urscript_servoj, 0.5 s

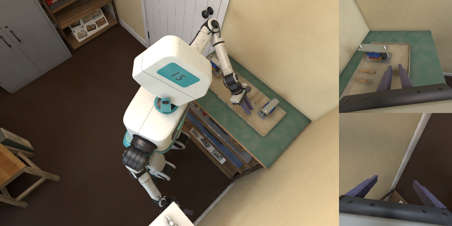R joints -10 0 24 52 -107 27 7, 344 -300 412, 62 14 -77, -78 11 -61, 128. L joints 70 92 -98 132 -150 40 63, 451 351 850, 69 -8 -72, -11 -99 0, 24. Torso joints 328. Base. Camera 257 -356 2038, -18 37 -91, 90 44 0
servoj([-0.1677, -0.0055, 0.4201, 0.9039, -1.8664, 0.4674, 0.1299]) # right
rq_move(0) # right
servoj([1.2246, 1.5990, -1.7034, 2.3112, -2.6208, 0.7013, 1.0980]) # left
rq_move(208) # left
set_torso([0.328])
set_base([0.000, 0.000, 0.0000])

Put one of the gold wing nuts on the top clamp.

servoj([1.1927, 1.5769, -1.7269, 2.2760, -2.6884, 0.6617, 1.1357]) # left
set_base([0.000, 0.000, 0.0001])
